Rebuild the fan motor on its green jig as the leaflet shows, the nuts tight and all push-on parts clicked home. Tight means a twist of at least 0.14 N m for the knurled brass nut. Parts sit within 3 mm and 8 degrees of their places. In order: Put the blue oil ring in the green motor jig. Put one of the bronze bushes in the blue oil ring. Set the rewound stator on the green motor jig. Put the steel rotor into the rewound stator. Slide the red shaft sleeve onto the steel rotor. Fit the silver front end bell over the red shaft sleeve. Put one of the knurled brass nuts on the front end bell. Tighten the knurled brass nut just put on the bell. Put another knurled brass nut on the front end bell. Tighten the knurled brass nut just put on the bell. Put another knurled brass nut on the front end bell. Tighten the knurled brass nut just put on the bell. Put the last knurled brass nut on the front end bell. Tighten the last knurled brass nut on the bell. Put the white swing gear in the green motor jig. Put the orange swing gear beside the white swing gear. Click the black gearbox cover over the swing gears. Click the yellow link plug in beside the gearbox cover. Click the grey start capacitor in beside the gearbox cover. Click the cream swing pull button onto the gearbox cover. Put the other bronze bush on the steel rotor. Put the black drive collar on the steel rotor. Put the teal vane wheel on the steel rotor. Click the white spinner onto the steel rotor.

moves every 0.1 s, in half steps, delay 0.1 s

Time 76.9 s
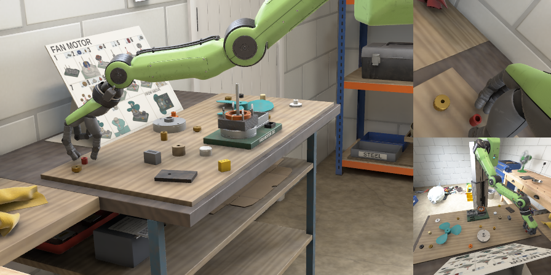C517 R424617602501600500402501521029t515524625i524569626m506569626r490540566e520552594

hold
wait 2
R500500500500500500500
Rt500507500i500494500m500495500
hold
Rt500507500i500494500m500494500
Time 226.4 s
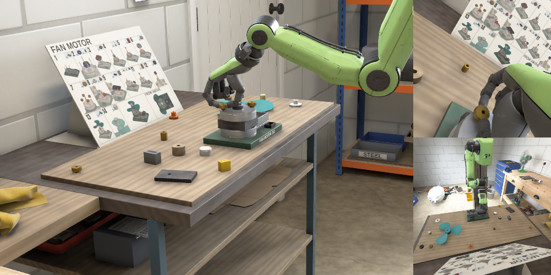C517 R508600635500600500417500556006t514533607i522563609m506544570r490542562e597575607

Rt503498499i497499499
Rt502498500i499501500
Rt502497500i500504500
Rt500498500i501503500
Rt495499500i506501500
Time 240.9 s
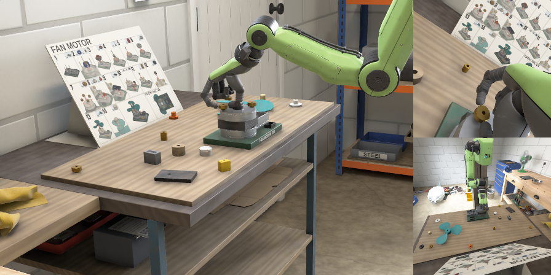C517 R508600634500600500417500556007t508531606i530563609m506544570r490542562e597575607

Rt502507499i497493498
Rt503507499i496493498
Rt503504499i496495498
Rt504503499
Rt505503498i495496497
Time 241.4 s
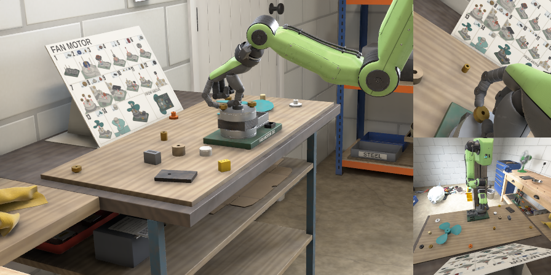C517 R508600635500600500417500556003t509534607i528560609m506544570r490542562e597575607

Rt506503498i495496497
Rt507503498i494496497
Rt507503498i494495497
Rt507503498i495494497
Rt506503498i496494498
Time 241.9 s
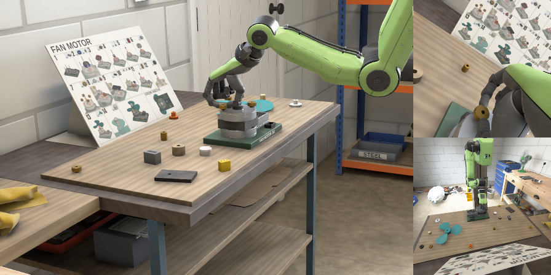C517 R508600635500600500417500556006t515533607i521563609m506544570r490542562e597575607

Rt505504498
Rt502498499i498501499
Rt501497499i499504499
Rt500497500i501504500
Rt495498500i505502500
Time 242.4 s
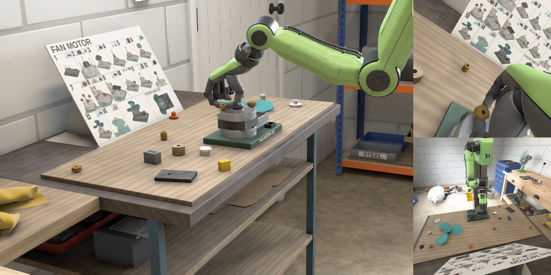C517 R508600635500600500417500556011t519529606i517566608m506544570r490542562e597575607

Rt490501500i510499500
Rt487503500i512496500
Rt490504500i508495500
Rt495504500i502494499
Rt500506500i497493499
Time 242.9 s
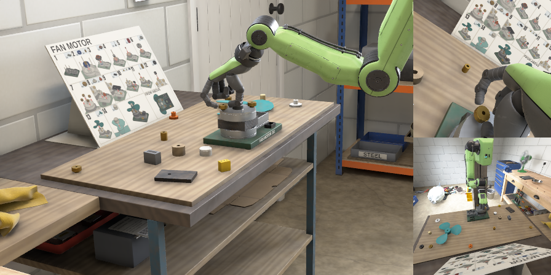C517 R508600634500600500417500556007t507532606i531563608m506544570r490542562e597575607

Rt503507499i496493498
Rt504505500
R500504500t504503499i496495498
Rt505503499
Rt506502499i495496498
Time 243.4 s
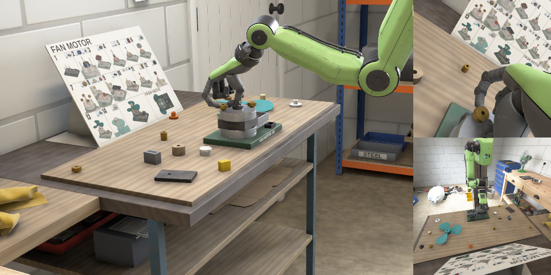C517 R508600635500600500417500556003t509534606i528560609m506544570r490542562e597575607

Rt507502498i494496497
Rt508502498i494496497
Rt507503498i494495497
Rt506503498i495494497
Rt505504498
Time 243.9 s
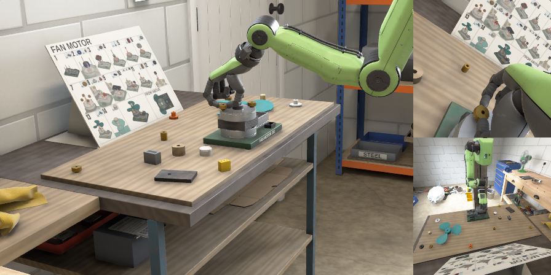C517 R508600635500600500417500556007t516532607i519563609m506544570r490542562e597575607

Rt503498500i498499500
Rt502497500i499503500
Ri500504500
Rt498498499i503503499
Rt492500500i508500500
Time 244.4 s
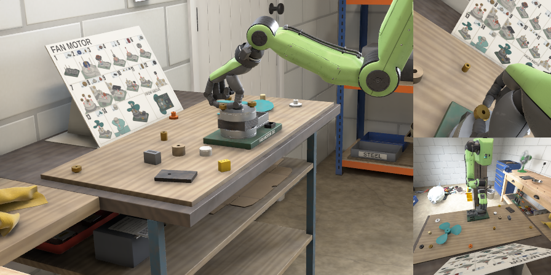C517 R508600635500600500417500556012t519529607i518566608m506544570r490542562e597575607

Rt488501500i512497500
Rt488503500i510496500
Rt493504500i504495500
Rt498506499i499494499
Rt502507499i496492498
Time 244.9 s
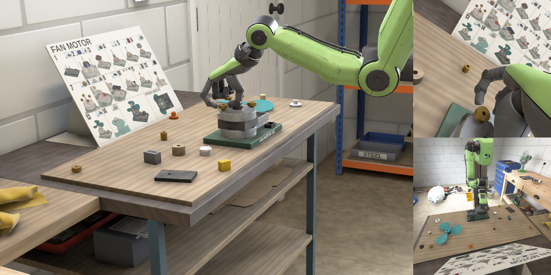C517 R508600634500600500417500556005t507533606i530561608m506544570r490542562e597575607

Rt504505499
Ri497495498
Rt504503499i496495498
Rt505503499i495496498
Rt506503499i494496498
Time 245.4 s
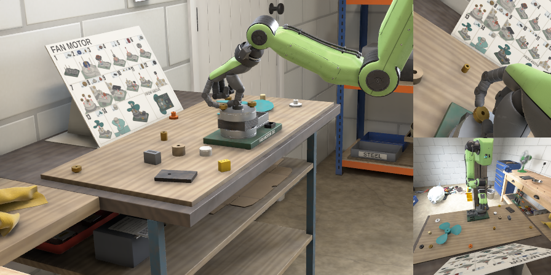C517 R508600635500600500417500556003t509534607i528560609m506544570r490542562e597575607

Rt507503498i494496497
Rt508503498i494495497
Rt507503498i495494497
Rt506504497i496494497
Rt503499499i498499499
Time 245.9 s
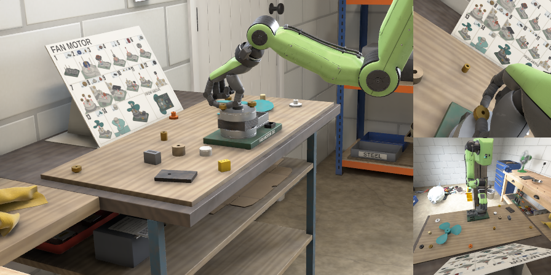C517 R508600635500600500417500556007t517532607i520563609m506544570r490542562e597575607

Rt502498499i499502499
Rt501497500i499504500
Rt499497500i501503500
Rt494499500i506501500
Rt489501500i511498500
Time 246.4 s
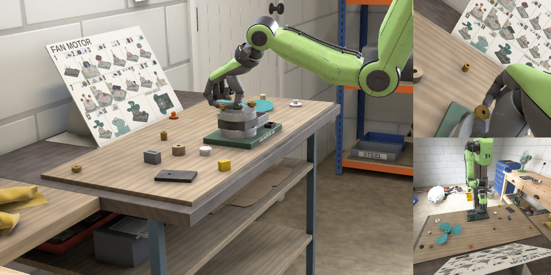C517 R508600635500600500417500556012t517528606i520567608m506544570r490542562e597575607

Rt487503500i511496500
Rt491504500i506495500
Rt496505500i501494499
Rt501506500i497493499
Rt503507499i496493498
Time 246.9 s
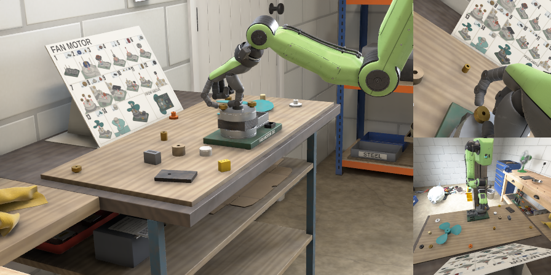C517 R508600635500600500417500556004t507533606i530560608m506544570r490542562e597575607

Rt503504499
Rt504504499i496495498
Rt505503499i496496498
Rt506503498i495496497
Rt507503498i494496497
Rt508503498i494496497
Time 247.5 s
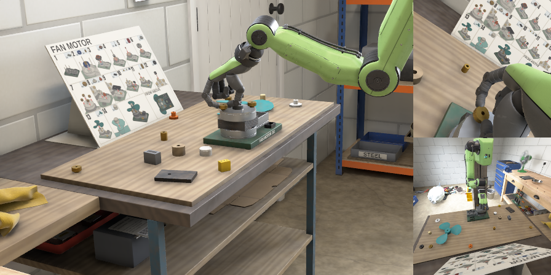C517 R508600635500600500417500556004t510533607i527561609m506544570r490542562e597575607

Rt507503498i494495498
Rt507503497i496494497
hold
Rt502498499i498500499
Rt501497500i499503500
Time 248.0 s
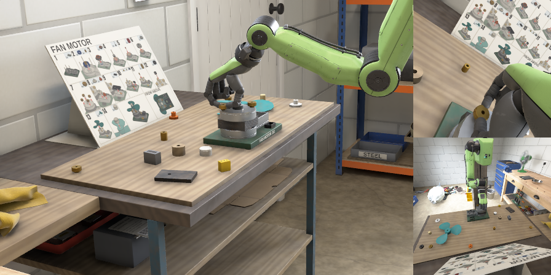C517 R508600635500600500417500556007t519531606i518563609m506544570r490542562e597575607

Rt500497500i500504500
Rt496498500i504503500
Rt491500500i509500500
Rt487502500i512496500
Rt489503500
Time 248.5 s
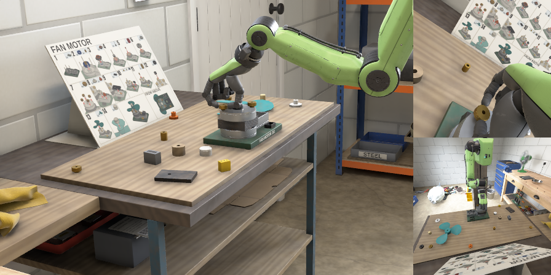C517 R508600635500600500417500556012t513528606i524566609m506544570r490542562e597575607

Rt494504500i503495500
Rt499506500i498493499
Rt502507499i496492498
Rt504505499
Ri497495498
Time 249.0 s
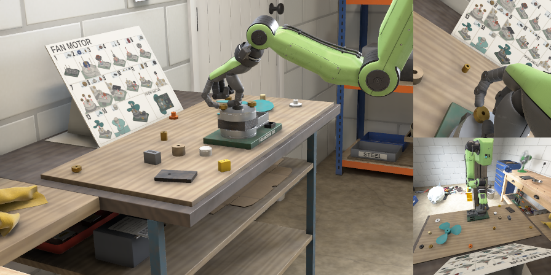C517 R508600635500600500417500556003t508534606i529559609m506544570r490542562e597575607

Rt504503499i496496498
Rt505503499i495496498
Rt506503498i494497497
Rt507503498i494496497
Rt508503498i494495497
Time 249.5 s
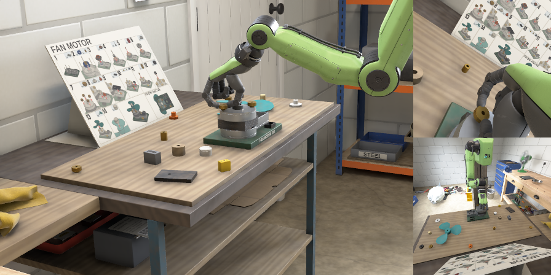C517 R508600635500600500417500556005t511533607i525562609m506544570r490542562e597575607

Rt507503498i495494497
Rt506504498
Rt503499499i498499499
Rt502498499i499502499
Rt501497500i499504500
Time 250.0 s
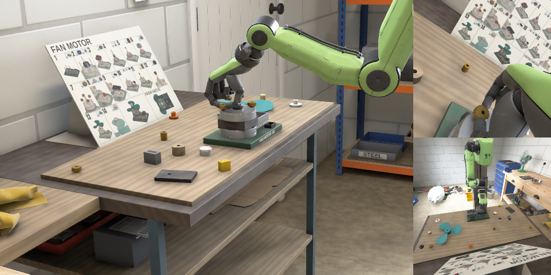C517 R508600635500600500417500556009t519530606i518564608m506544570r490542562e597575607

Rt498498500i502503500
Rt493499500i507501500
Rt488501500i511498500
Rt488503500i511496500
Rt493504500i506495500
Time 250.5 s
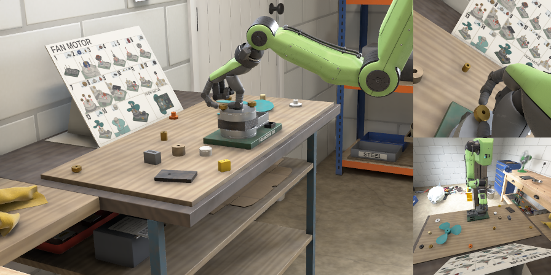C517 R508600635500600500417500556011t511529606i526565608m506544570r490542562e597575607

Rt497505499i500494499
Rt502507499i497492498
Rt503507499i496493498
Rt503504500
Rt504503499i496495498
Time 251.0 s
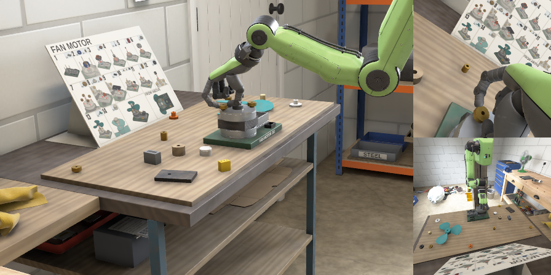C517 R508600635500600500417500556002t508535606i529560609m506544570r490542562e597575607

Rt505503499i495496498
Rt506502499i494496498
Rt507503498i494496497
Rt507503498i494495497
Rt507503498i495495497
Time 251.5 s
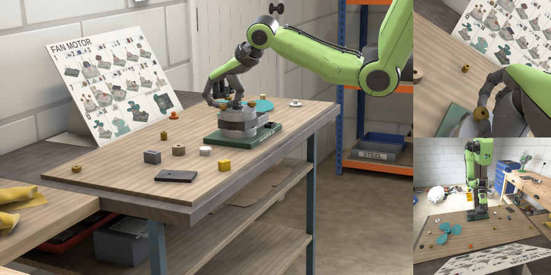C517 R508600635500600500417500556006t514533607i523563609m506544570r490542562e597575607

Rt506503498i496494497
hold
Rt502498499i498501499
Rt502497500i499504500
Rt500497500i500504500
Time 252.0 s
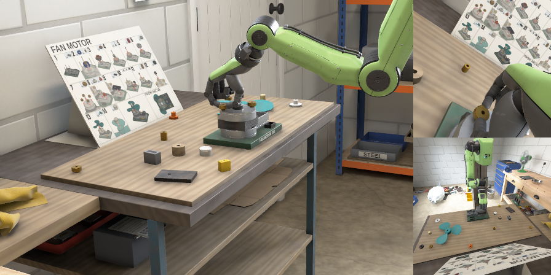C517 R508600635500600500417500556010t519530606i517564608m506544570r490542562e597575607

Rt496498500i505502500
Rt490501500i510499500
Rt487502500i512496500
Rt490504500i508495500
Rt494505499i502494499
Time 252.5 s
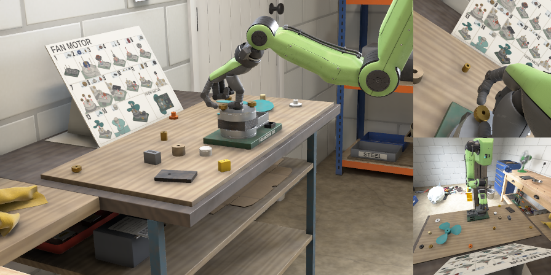C517 R508600635500600500417500556009t510530607i529564609m506544570r490542562e597575607

Rt500506499i498493498
Rt503507499i496493498
Rt504505500
Ri496495498
Rt504503499i495496498
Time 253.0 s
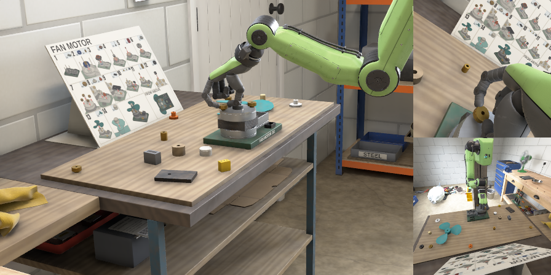C517 R508600635500600500417500556002t508535607i529560609m506544570r490542562e597575607

Rt506502498i495496497
Rt507502498i494496497
Rt508502498i494496497
Rt508503498i494495497
Rt507503498
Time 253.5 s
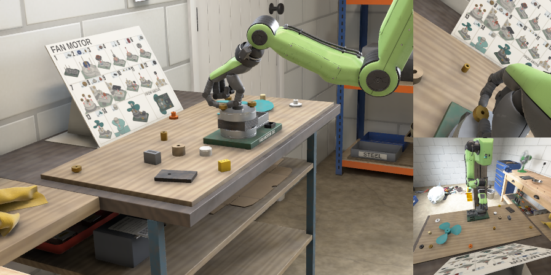C517 R508600635500600500417500556006t515532607i521563609m506544570r490542562e597575607

Ri498494498
Rt502498500i498499500
Rt502497500i499503500
Ri499504500
Rt498498500i503503500
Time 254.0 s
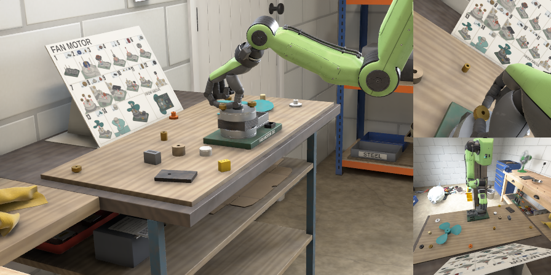C517 R508600635500600500417500556011t520529607i518566609m506544570r490542562e597575607

R500500500t492500500i508500500
Rt487502500i511497500
Rt488503500i510496500
Rt493504499i504495499
Rt498505499i500494499
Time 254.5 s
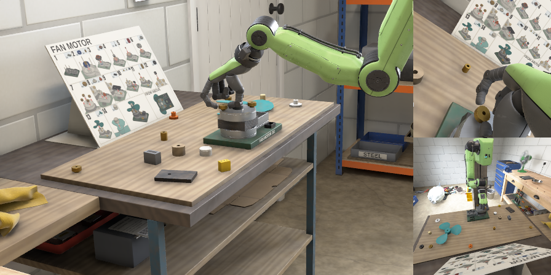C517 R508600634500600500417500556007t508531606i530563609m506544570r490542562e597575607

Rt502507499i497492498
Rt503505500i496494499
Rt503504499i496495498
Rt504503499
Rt505503498i495496497
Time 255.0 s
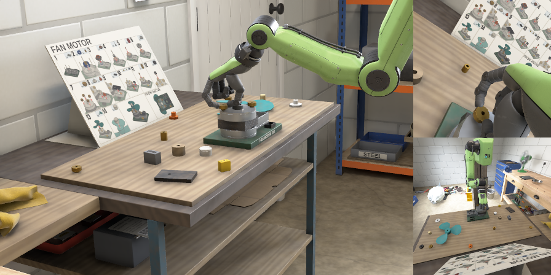C517 R508600635500600500417500556003t508534606i528560609m506544570r490542562e597575607

Rt506503498i494496497
Rt507502498i494496497
Rt507503498i494495497
Rt507503498i495494497
Rt506503498
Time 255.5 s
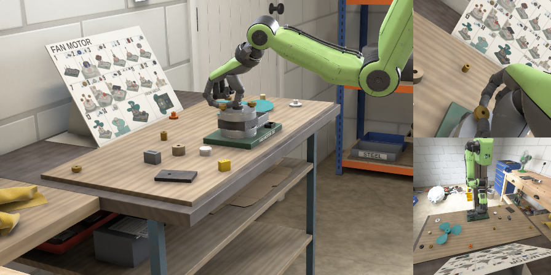C517 R508600635500600500417500556007t516532607i520563609m506544570r490542562e597575607

Rt503499500i498499499
Rt502498500i499501500
Rt501497500i499504500
Rt499497500i501503500
Rt494499500i506501500
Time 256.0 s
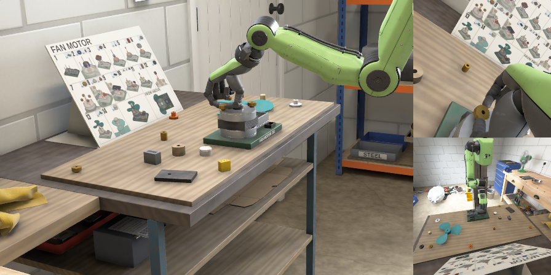C517 R508600635500600500417500556012t519528607i517566609m506544570r490542562e597575607

Rt489501500i511498500
Rt488503500i512496500
Rt492504499i507495499
Rt496505499i501494499
Rt500506499i497493498
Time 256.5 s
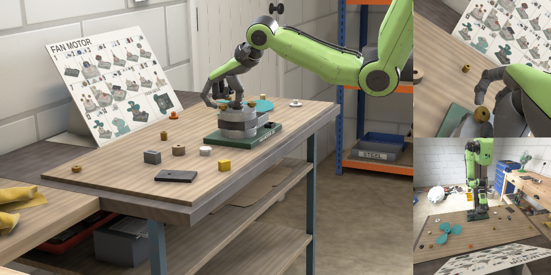C517 R508600634500600500417500556005t508532606i530561608m506544570r490542562e597575607

Rt503507499i496493498
Rt503505500
Rt504504499i496495498
Rt505503499i495496498
Rt506502498i494496497
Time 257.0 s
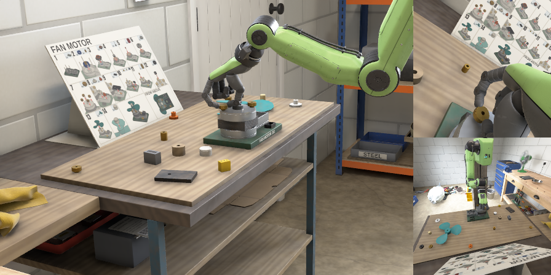C517 R508600635500600500417500556003t509534607i528560609m506544570r490542562e597575607

Rt507503498i494496497
Rt507503498i494495497
Rt507503498i495495497
Rt506503498i496494497
Ri497494497
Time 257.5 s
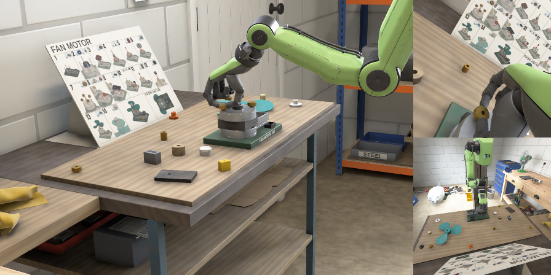C517 R508600635500600500417500556007t517532607i520563609m506544570r490542562e597575607

Rt502499499i498500499
Rt502497500i499503500
Rt500497500i500504500
Rt496498500i503503500
Rt491500500i509500500
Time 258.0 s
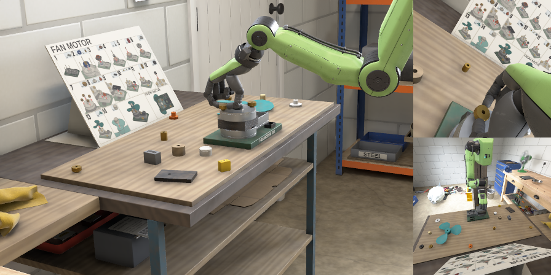C517 R508600635500600500417500556012t519528606i518566609m506544570r490542562e597575607

R500500500t487502500i512496500
Rt489503500
Rt494504500i504495500
Rt498506499i498494499
Rt502507499i496492498
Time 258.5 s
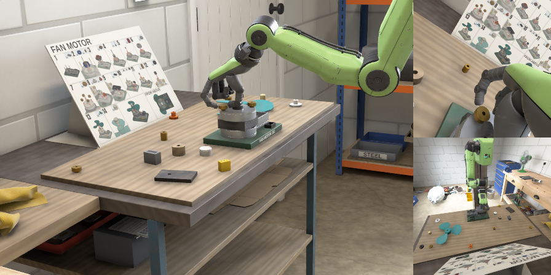C517 R508600635500600500417500556005t508533606i530560608m506544570r490542562e597575607

Rt503505499i496494498
hold
Rt504503499i496495498
Rt505503499i495496498
Rt506503498i494496497
Rt507503498i494496497
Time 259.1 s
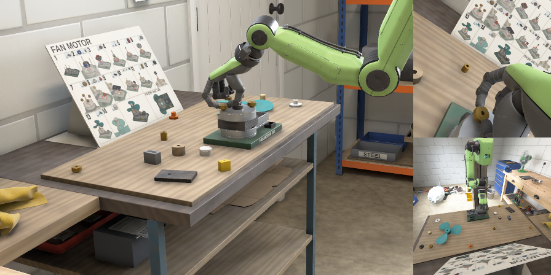C517 R508600635500600500417500556004t510533607i526561609m506544570r490542562e597575607

Rt507503498i494495497
Rt507503498i495494497
Rt506504498
Rt503498499i498499499
Rt502498500i500502500
